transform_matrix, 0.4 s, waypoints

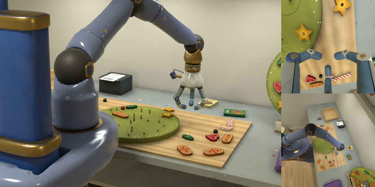R 593 -173 62, -1 0 -100, 70 -71 -1, 35, tips 0 -26 132, 22 13 132, -22 13 132. Base. Camera -1008 -715 650, 86 41 -30, 43 -90 2
matrix: 0.711 0.703 -0.008 0.593 0.703 -0.711 0.000 -0.173 -0.006 -0.005 -1.000 0.062; gripper: 0.035; thumb: 0.000 -0.026 0.132; index: 0.022 0.013 0.132; middle: -0.022 0.013 0.132
base: 0.000 0.000 0.000

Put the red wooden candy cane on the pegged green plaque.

matrix: 0.960 0.281 -0.003 0.605 0.281 -0.960 -0.007 -0.332 -0.005 0.006 -1.000 0.047; gripper: 0.036
